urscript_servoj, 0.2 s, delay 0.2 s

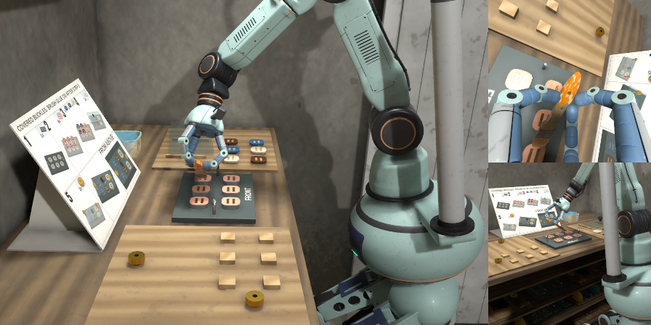R joints 10 10 115 54 52 -40, 446 78 107, 19 59 -79, 98 -17 11, 17, tips 0 -23 132, 14 8 130, -7 8 130. Torso joints 150. Base. Camera 361 1170 539, -3 -93 -36, -100 2 3
servoj([0.1691, 0.1826, 2.0027, 0.9426, 0.9019, -0.6926])
rq_move(224)
set_thumb([0.000, -0.023, 0.132])
set_index([0.014, 0.008, 0.130])
set_middle([-0.007, 0.008, 0.130])
set_torso([0.150])
set_base([0.000, 0.000, 0.0000])

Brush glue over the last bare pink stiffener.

servoj([0.1687, 0.1715, 2.0042, 0.9392, 0.9072, -0.6841])
rq_move(252)
set_thumb([0.000, -0.007, 0.123])
set_index([0.012, -0.002, 0.124])
set_middle([-0.007, -0.007, 0.124])
